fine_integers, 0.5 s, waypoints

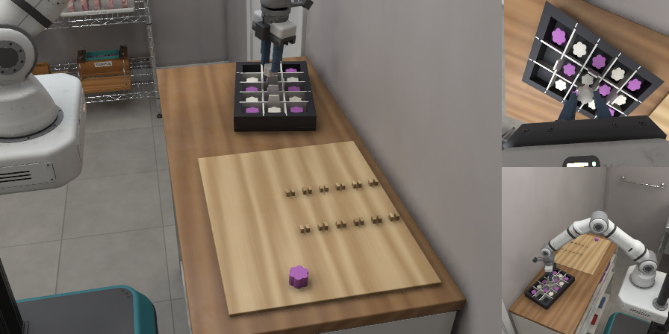R 622 204 112, -6 8 -99, 42 -90 -10, 31. Base. Camera 325 -1080 723, 15 80 -57, 98 -19 -1
62217,20401,11178,-29770,-6637,654,3123,0,0,0

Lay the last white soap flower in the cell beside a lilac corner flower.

64940,30962,10151,-28996,-8645,567,2704,15,0,0
